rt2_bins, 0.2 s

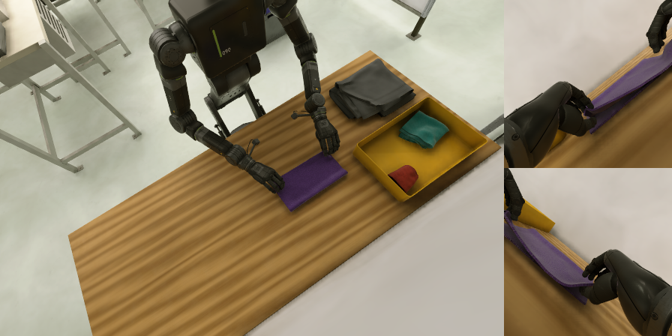R 506 -130 835, 63 23 -74, 70 25 67, 17, tips 15 32 124, 21 63 126, 4 64 125, -13 62 122, -28 65 110. L 502 121 834, 63 -23 -74, -70 26 -67, 15, tips 15 -31 124, 21 -62 126, 4 -61 125, -13 -62 122, -28 -68 110. Base. Camera 800 -305 1786, -41 12 -91, 54 83 -14

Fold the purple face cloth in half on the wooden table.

0 130 128 129 128 128 128 179 128 128 128 128 127 128 128 128 129 128 128 127 129 130 127 130 127 129 128 128 128 171 128 128 128 127 122 128 128 124 128 128 125 127 128 128 128 128 128 128
